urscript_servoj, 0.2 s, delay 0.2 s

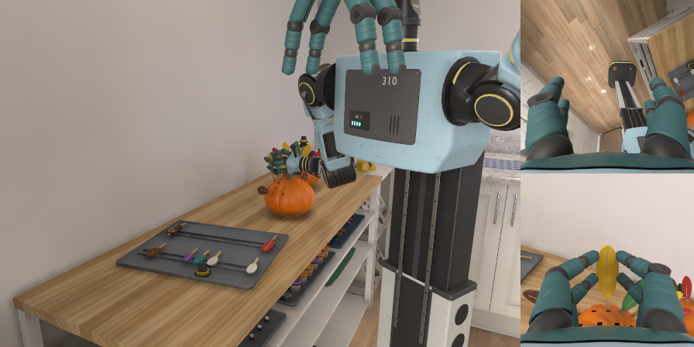R joints -20 3 118 72 110 -59 -29, -93 -722 237, 47 -88 -1, -81 -44 38, 20, tips 19 -18 130, 19 18 130, -19 21 131, -19 -21 131. L joints 150 39 -126 85 -48 102 -55, 449 239 595, 0 0 -100, 0 -100 0, 112, tips 19 66 131, 19 -66 131, -19 -66 131, -19 66 131. Torso joints 898. Base. Camera 762 583 587, -51 -82 -25, -85 53 -1
servoj([-0.3559, 0.0484, 2.0586, 1.2545, 1.9115, -1.0349, -0.4990]) # right
rq_move(209) # right
set_thumb([0.019, -0.018, 0.130]) # right
set_index([0.019, 0.018, 0.130]) # right
set_middle([-0.019, 0.021, 0.131]) # right
set_ring([-0.019, -0.021, 0.131]) # right
servoj([2.6239, 0.6877, -2.2066, 1.4863, -0.8340, 1.7787, -0.9524]) # left
rq_move(0) # left
set_thumb([0.019, 0.066, 0.131]) # left
set_index([0.019, -0.066, 0.131]) # left
set_middle([-0.019, -0.066, 0.131]) # left
set_ring([-0.019, 0.066, 0.131]) # left
set_torso([0.898])
set_base([0.000, 0.000, 0.0000])

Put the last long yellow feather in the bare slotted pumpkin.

servoj([-0.3622, 0.0804, 2.0676, 1.1747, 1.9245, -1.0551, -0.5501]) # right
rq_move(243) # right
set_thumb([0.018, -0.001, 0.123]) # right
set_index([0.019, -0.010, 0.116]) # right
set_middle([-0.019, -0.012, 0.114]) # right
set_ring([-0.019, 0.011, 0.115]) # right
set_base([0.000, 0.000, 0.0001])
